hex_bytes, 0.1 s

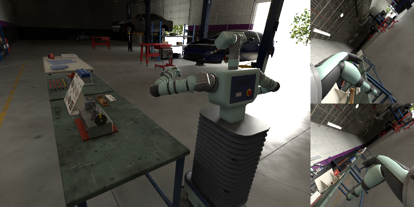R 600 517 1560, -97 5 -26, -26 -9 96, 81, tips 13 -10 103, 18 89 104, 3 90 105. L 92 386 1512, -23 87 44, 39 50 -77, 81, tips 13 10 103, 18 -90 104, 3 -89 105. Base. Camera 666, 1 38 92, 100 -2 0

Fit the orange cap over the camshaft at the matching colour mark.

8008008008008008000008008008008008008008008008008007FD80680080080000080080080080080080080080080098F80282D
